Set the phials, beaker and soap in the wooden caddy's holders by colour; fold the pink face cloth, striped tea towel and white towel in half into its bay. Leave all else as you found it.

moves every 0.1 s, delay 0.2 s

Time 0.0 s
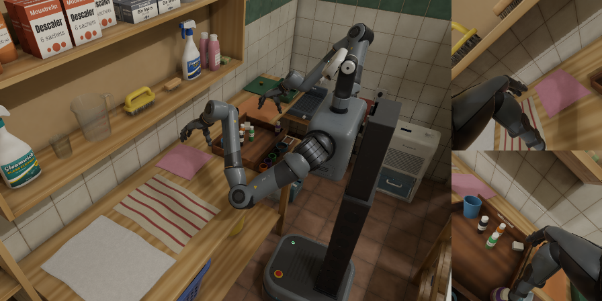C538 R559739646500600499412501548096t517487622i529606624m506607625r482607621e647632624 L467720552501600500588500452096t517513622i529394623m506393625r482393621e514729475

hold
B499500494
B496500479
R501500500 B493500460
R503500501 L503498502 B491500447
B491501445
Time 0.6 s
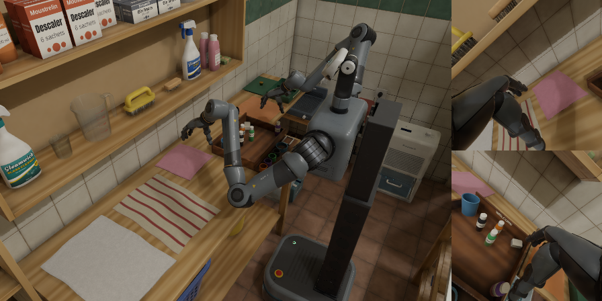C538 R564739647501600499414501551096t517487622i529606623m506607625r482607621e650632623 L469721557501600500586499449096t517513622i529394623m506393625r482393621e514729477

B492500453
B495500469
L497502498
R497499499 L496502497
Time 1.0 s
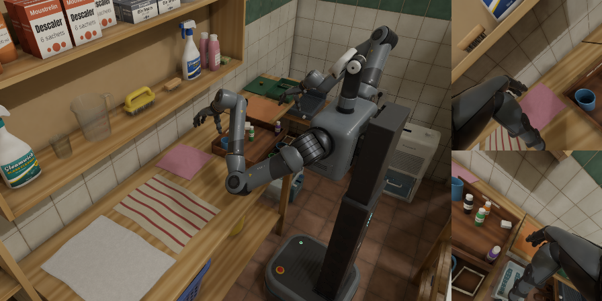C538 R588739652500600499423501564096t517487622i529606623m506607625r482607621e669632614 L481720578500600500577500436096t517513622i529394623m506393625r482393621e511729492

hold
L500500500
R501500500
hold
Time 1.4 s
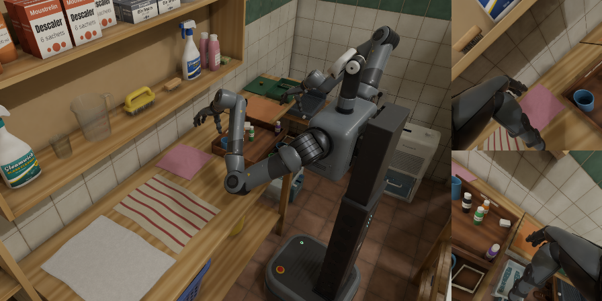C538 R588739652500600499424501564096t517487622i529606623m506607625r482607621e671632613 L480721578501600500577500436096t517513622i529394623m506393625r482393621e511729494

hold
hold
hold
R500499501
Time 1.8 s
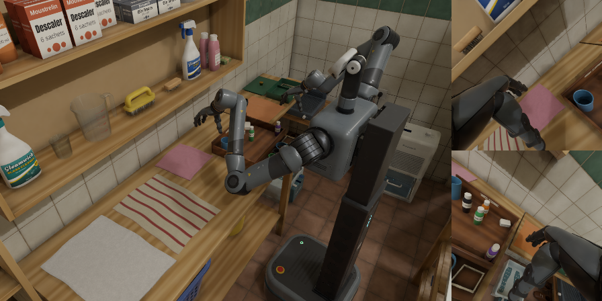C538 R588739652500600499424501564096t517487622i529606623m506607625r482607621e671632613 L480721578501600500577500436096t517513622i529394623m506393625r482393621e511729493

R499498505501499501500
R498496509503499501500e509509506
R496495513504499502500e514514508
R495495516504498502500e515517510
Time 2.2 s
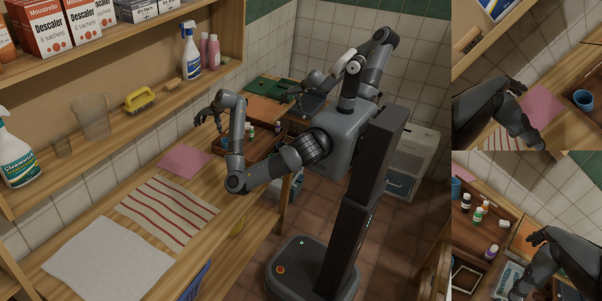C538 R588738654499600501423499564096t517487622i529606623m506607625r482607621e671632613 L480721578501600500577500436096t517513622i529394623m506393625r482393621e511729493

R495496518504497501500e516521513
R494497519504496501500e516526516
R493500518504495500500e515531518
R491504515504493499500e512535520
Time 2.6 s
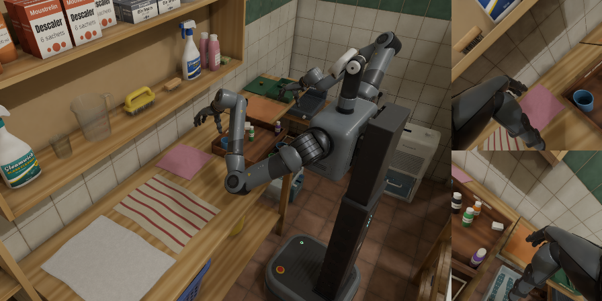C538 R586736661497600506421494561096t517487622i529606623m506607625r482607621e677640618 L480720578501600500577500436096t517513622i529394623m506393625r482393621e511729494

R487508510502491497500e508538522
R482512505501488496500e502542524
R475514498500485496500e496544525
R468511491498484497500e489545525 L499500499
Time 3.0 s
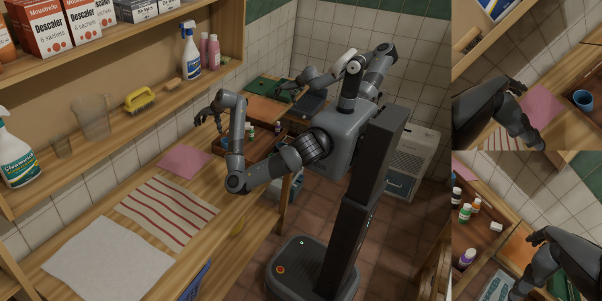C538 R582738667498600510415493552096t517487622i529606623m506607625r482607621e683655627 L480720578501600500577500436096t517513622i529394623m506393625r482393621e511729493

R458505485497483499500e480542525
R454502480497484500500e473538523
R450497474497483501500 L500500500
R450495469497481501500
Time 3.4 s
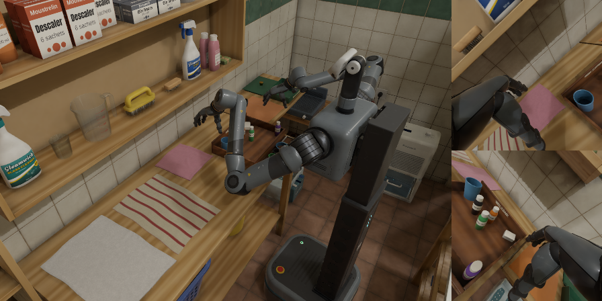C538 R565743662500600506404498527096t517487622i529606623m506607625r482607621e677675638 L480721578500600500577500436096t517513622i529394623m506393625r482393621e511729493

R452493464497480500500
R456492460498480500500e457519511
R460490458499480500500e456511508
R465489458499481500500
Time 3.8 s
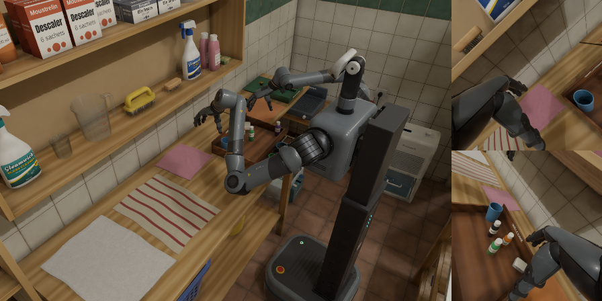C538 R543741648499600501400499498096t517487622i529606623m506607625r482607621e660689646 L480721578500600500577500436096t517513622i529394623m506393625r482393621e510730494

R470490460499482500500
R476491465500484500500
R482492470500487500500
R488494477500490500500
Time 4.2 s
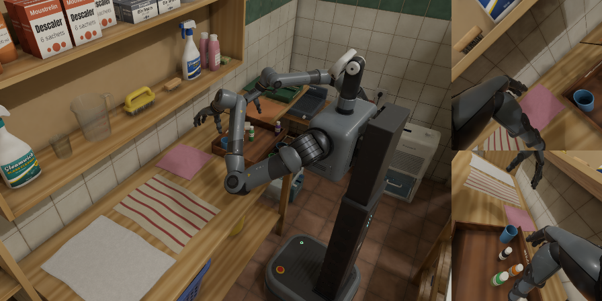C538 R528737630499600499405499469096t517487622i529606623m506607625r482607621e642694649 L480721578501600500577500436096t517513622i529394623m506393625r482393621e510730494

R493496485500493500500
R496497492500496500500
R499499498500499500500
R500500500
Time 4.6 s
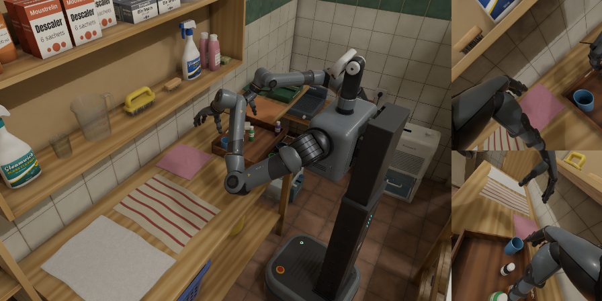C538 R523734621500600500410500456096t517487622i529606623m506607625r482607621e632695648 L480721578501600500577500436096t517513622i529394623m506393625r482393621e510730494

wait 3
Rr500495501
Rr502473499
Rr505441478
Rr504442453
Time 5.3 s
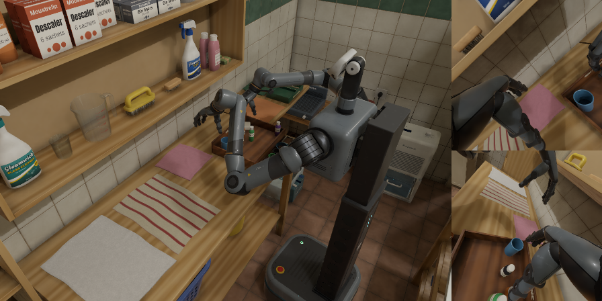C538 R523734621500600500410500456096t517487622i529606623m506607625r482607621e631695648 L480721578501600500577500436096t517513622i529394623m506393625r482393621e510730494

Rr502466449
hold
Rr500499491
Rr500500497
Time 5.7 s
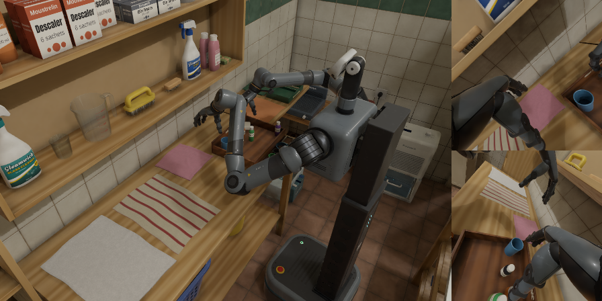C538 R523734621500600500410500456096t517487622i529606623m506607625r487543588e631695648 L480721578501600500577500436096t517513622i529394623m506393625r482393621e510730494

Rt500504501i500496501m500496500 L500500498
R500502500t500510502i499491501m500490500 L499499493
R499505500t500510501i499489501m500488500 L497499485
R498508500t500511501i499488500m500488500 L494499475
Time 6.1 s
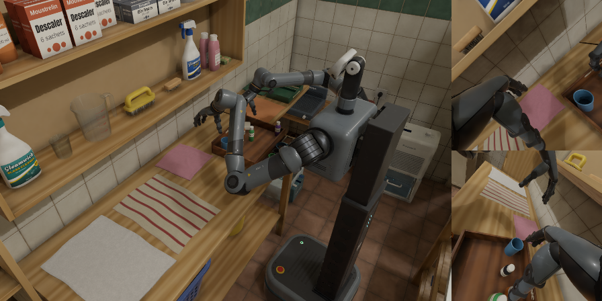C538 R523734621500600500410500456096t517488622i529605624m506606625r487540567e631695648 L480721578501600500577500436096t517513622i529394623m506393625r482393621e510730493

R497511500t500512500i499489500m500488500 L492499465
R497513499t500512500i499489500m500488500e498502499 L491498458e507500465
R497514499t500512500i499488500m500488500 L490499454e507494456
R497515500t500511500i499488500m500488500 L490498453e510497459
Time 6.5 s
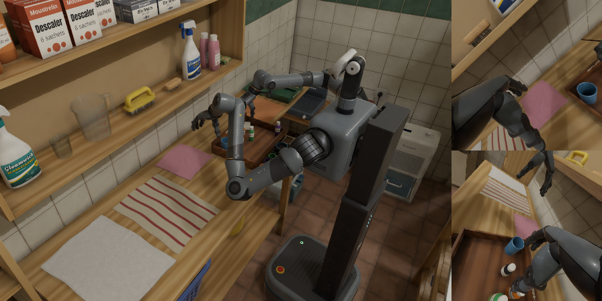C538 R522738621500600500410500456072t517502624i527589625m506591625r487540567e631696648 L477720567500600500577500436096t517513622i529394623m506393625r482393621e512731486

R497516501t500510500i500495500m500495500 L490498453
R497515501t500502500i500496500m500495500 L490498455
R497514501t500502500 L490499456e514497467
R497513501m500499500 L491499460e513493467
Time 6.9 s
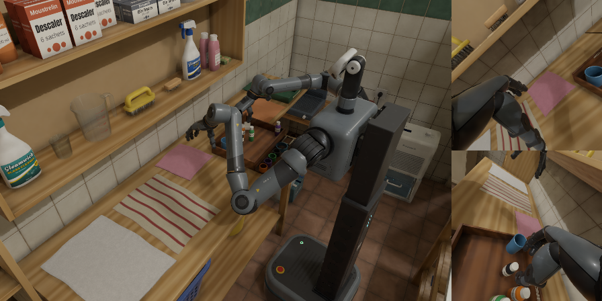C538 R520744621500600500410500456044t517516624i526576625m506577625r487540567e630698647 L473719546500600501577500436096t517513622i529394623m506393625r482393621e517731468

R498510499t500510499i500494499m500496499r500500498 L493498467
R498507499t500502500i500499500m500499500r500500499 L495498477
R499505501 L497500488
Rr500500501 L499500496
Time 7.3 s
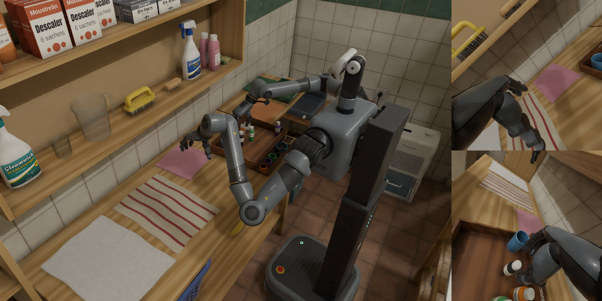C538 R519750621500600500410500456038t517519624i526573625m506574624r487540567e628701647 L469718529500600501577500436096t517513622i529394623m506393625r482393621e523730456

hold
hold
hold
R500504500
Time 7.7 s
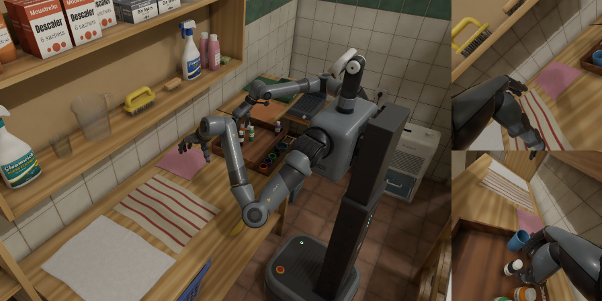C538 R519751621500600500410500456038t517520624i526573625m506573625r487540567e628702647 L468718526500600500577500436096t517513622i529394623m506393625r482393621e524731455

R500510499
R501515499
R501517500t500504500i500497500m500497500 L500500500
R500516500t500510500i499491500m500492500
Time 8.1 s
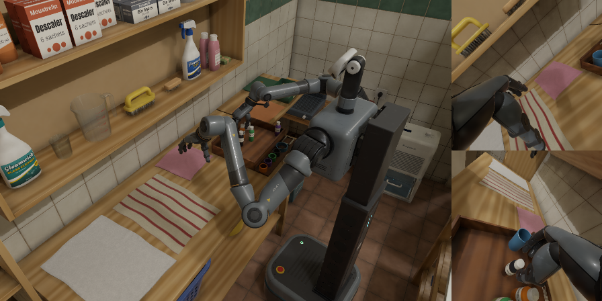C538 R519753621500600500410500456038t517519624i526573625m506574625r487540567e628703646 L468718526500600500577500436096t517513622i529394623m506393625r482393621e524731455

R500512499t500513500i499487500m500488500
R500506500t500504500i500496500m500497500
Rt500505499i500497499m500497499r500500499
Rt501509497i500495498m500496498r500500497
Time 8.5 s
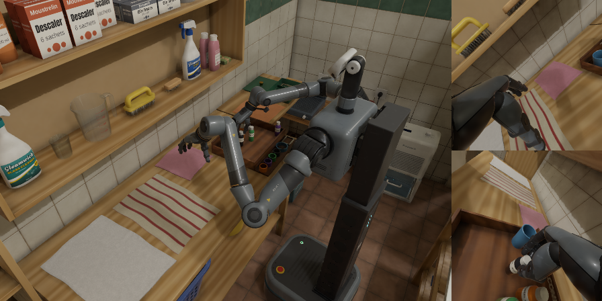C538 R519760621500600500410500456018t517529624i525564625m506564625r487540567e628706645 L468718526500600500577500436096t517513622i529394623m506393625r482393621e524731455

Rt501510497m500494498
Rt500507498m500496499r500500497
Rr500500497
Rr500500497
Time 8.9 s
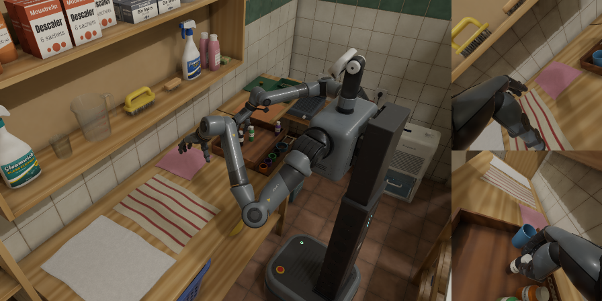C538 R519760621500600500410500456014t517532623i525563624m506563624r487540564e628706645 L468718526500600500577500436096t517513622i529394623m506393625r482393621e524731455

Rr500500497
hold
Rr500501497
R501499500
R501494500
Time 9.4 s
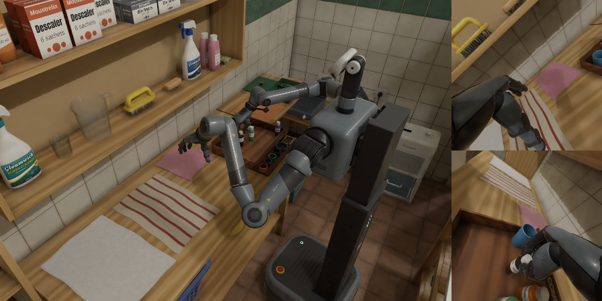C538 R519760621500600500410500456014t516532623i525562624m506563624r487540560e628706645 L468718526500600500577500436096t517513622i529394623m506393625r482393621e524731455

R500487499t502506499r500501498
R501476499
R504466498500498500500
R514465493500494500500
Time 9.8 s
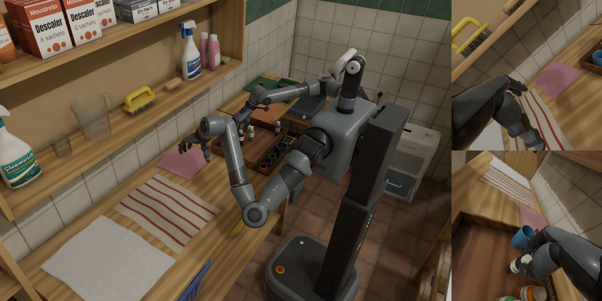C538 R519758621500600500410500456014t517532623i525562624m506563624r487542557e628705646 L468718526500600500577500436096t517513622i529394623m506393625r482393621e524731455

R525470489500489500500t500507498r500501500
R534483486500485500500t500508498e523485505
R538495484500484499500t501509498i500495499m500497499e524491503
R539500483500483499500e523495501
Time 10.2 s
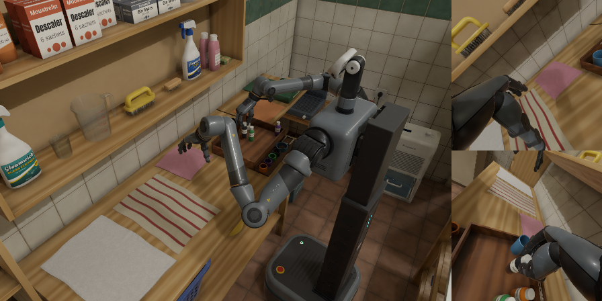C538 R525744618499600500415500448014t517532623i525562624m506562624r486542556e633699648 L468718525500600500577500436096t517513622i529394623m506393625r482393621e524731455

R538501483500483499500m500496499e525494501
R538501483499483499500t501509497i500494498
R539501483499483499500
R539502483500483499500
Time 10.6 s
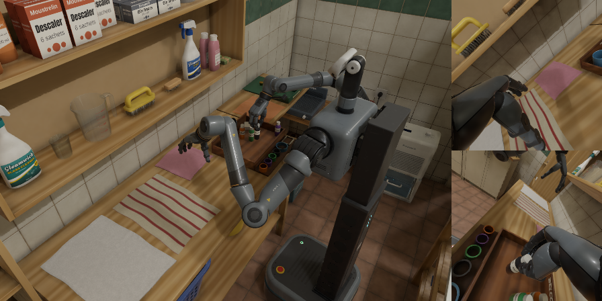C538 R542742611499600501430500428014t517532623i525563625m506562624r486543556e644695649 L468718526500600500577500436096t517513622i529394623m506393625r482393621e524731455

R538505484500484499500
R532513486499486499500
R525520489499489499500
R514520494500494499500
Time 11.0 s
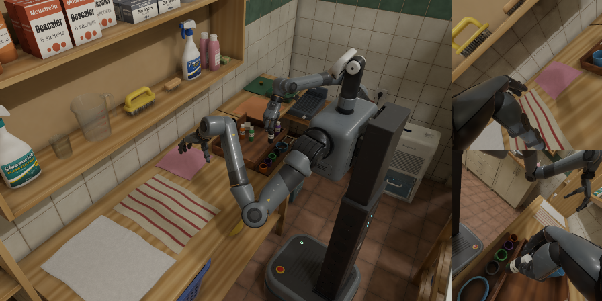C538 R559743603499600501450500413013t517532623i525562624m506562624r486543556e654692648 L468718526500600500577500436096t517513622i529394623m506393625r482393621e524731455

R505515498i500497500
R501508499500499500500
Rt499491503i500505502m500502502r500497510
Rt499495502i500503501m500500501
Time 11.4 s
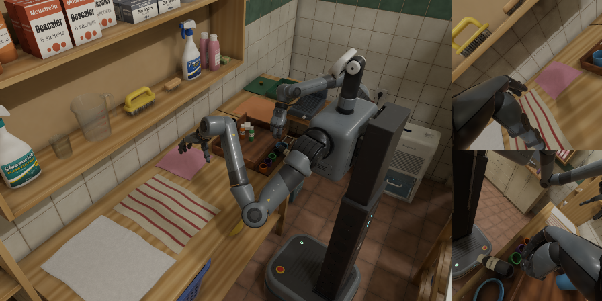C538 R566751600500600500459500409001t518541621i524557623m506559623r486543556e658694647 L468718526500600500577500436096t517513622i529394623m506393625r482393621e524731455

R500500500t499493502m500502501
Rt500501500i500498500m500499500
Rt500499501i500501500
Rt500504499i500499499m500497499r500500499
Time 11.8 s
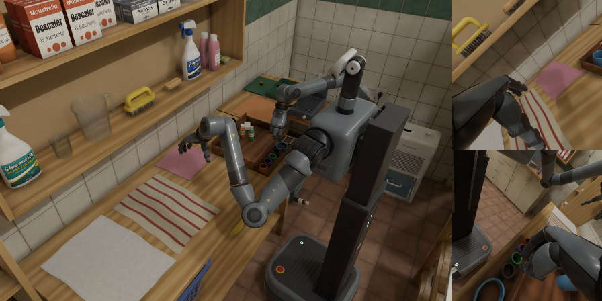C538 R566751600500600500460500408008t517535623i525560624m506560624r487540566e658694647 L468718526500600500577500436096t517513622i529394623m506393625r482393621e524731455

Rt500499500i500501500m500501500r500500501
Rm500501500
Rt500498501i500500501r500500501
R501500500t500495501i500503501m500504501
